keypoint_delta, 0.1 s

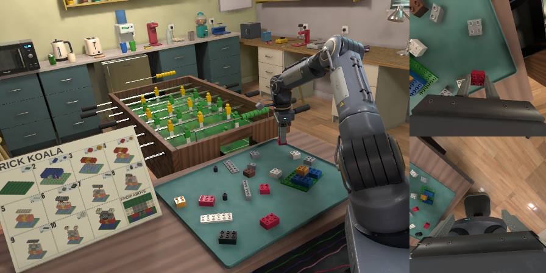R 642 262 868, 0 100 0, 96 0 -28, 110. L 252 570 1178, 0 100 0, 3 0 100, 30. Base. Camera 642, -4 41 91, 100 10 0

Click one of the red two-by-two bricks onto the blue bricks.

R500500500500500500500500500 L509493467495501469505500530 B500500500
